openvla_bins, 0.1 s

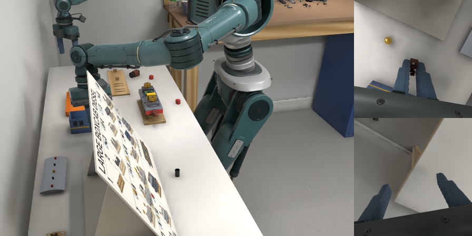R -466 -281 1655, -1 87 50, 83 28 -48, 78. L -237 25 1117, 9 96 27, -92 19 -35, 12. Base. Camera 1485, 0 -87 -49

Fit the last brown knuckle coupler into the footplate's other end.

128 128 128 128 128 128 181 134 115 137 128 129 129 0 128 128 128
